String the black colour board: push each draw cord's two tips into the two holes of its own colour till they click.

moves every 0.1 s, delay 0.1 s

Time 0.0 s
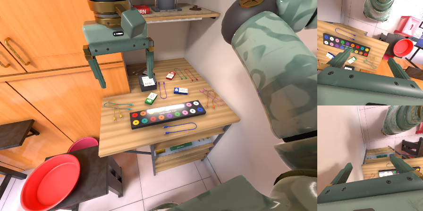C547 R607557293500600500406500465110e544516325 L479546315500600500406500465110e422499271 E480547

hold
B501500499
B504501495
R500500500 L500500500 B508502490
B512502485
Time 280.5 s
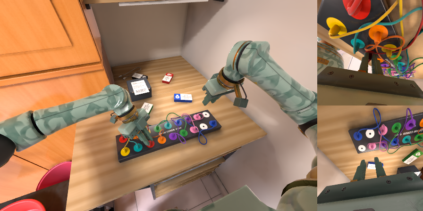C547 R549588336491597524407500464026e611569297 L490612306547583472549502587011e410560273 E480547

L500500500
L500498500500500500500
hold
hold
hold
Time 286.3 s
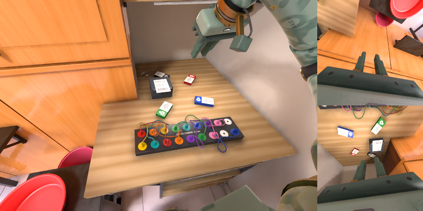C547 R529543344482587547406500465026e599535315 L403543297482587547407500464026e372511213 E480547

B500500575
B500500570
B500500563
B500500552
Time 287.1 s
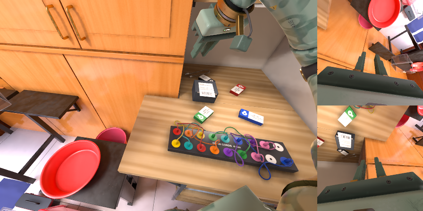C547 R529543344482587547406500465026e599535315 L403543297483587547407501464026e372511214 E480547

B500500500
R500502500e501498499 L500502500
R499507500e506496497 L499507500e498511503
R500514501e508499496 L500514501e496521506
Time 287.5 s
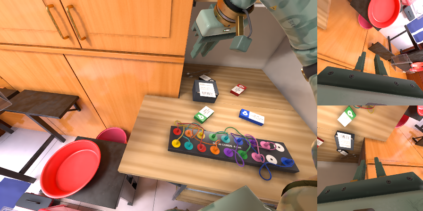C547 R529543344482587547406500465026e600533314 L403543297482587547407500464026e372511214 E480547

R500521501499500500500e508506498 L500521501e494528507
R500526501e507511499 L500526501e494530507
R500528500e506515500 L499528500499500499500e494531507
R500525500e504516502 L500525500e495528506
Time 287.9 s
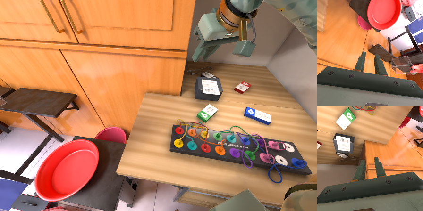C547 R531545341483587546406500465026e605529309 L405545293483587546407501464026e371515212 E480547

R500521500e502517503 L500521500e496525506
R500520499e502517503 L500520500e496524505
R501520500e502517503 L500519500e496524505
R501522500e502519504 L501522499e495527506
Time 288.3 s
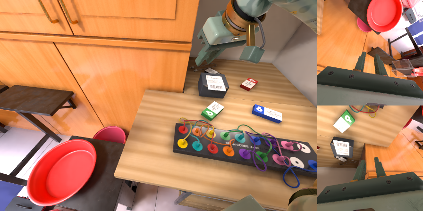C547 R532545336483587546406500465026e608527306 L406545289483587546407501464026e371516210 E480547

R500522500e501519504 L501522499e495527506
R500520499e501518504 L500521499e496525505
R500519498e501518504 L500520499e496524506
R501518499e501517504 L500518499e496524506
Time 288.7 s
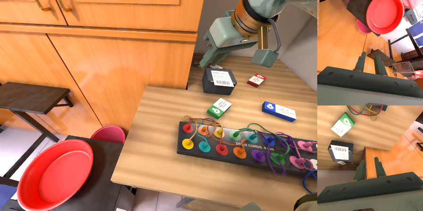C547 R534544331483587546406500465026e610525303 L408544283483587546407501464026e370518207 E480547

R500517499e501517504 L501517499e496523506
R500516498e500517505 L501515498501500500500e496524506
R501511498e500514504 L501511498e497520506
R501504498501500500500e501506501 Le499510504
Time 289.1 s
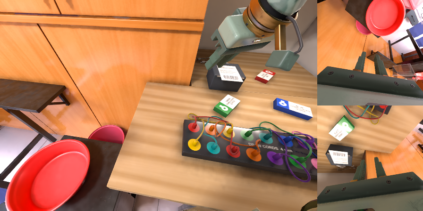C547 R536541325483587546406500465026e612522299 L410542278483587547407501464026e371518204 E480547

L501499498500500501500
R501499498
hold
hold
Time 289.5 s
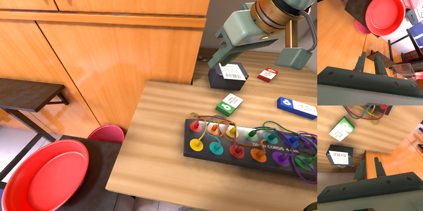C547 R537541325483587547406500465026e613522298 L411540277482586547407500464026e371517205 E480547

E499500
E486496
E459489
E432482
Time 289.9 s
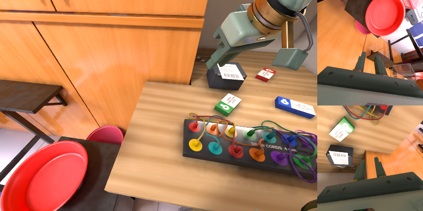C546 R532541326480587546408500460026e609522304 L408541272480587546408500460026e372517198 E477546

E418479
E427482
hold
hold
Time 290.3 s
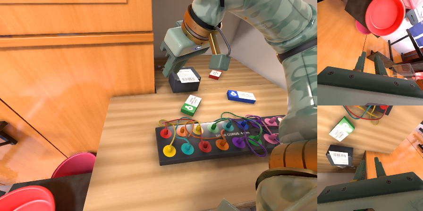C541 R502543331467587538424500435026e582523332 L400542242467587538425500434026e388519160 E460542

hold
hold
hold
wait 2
R502502514498502500517
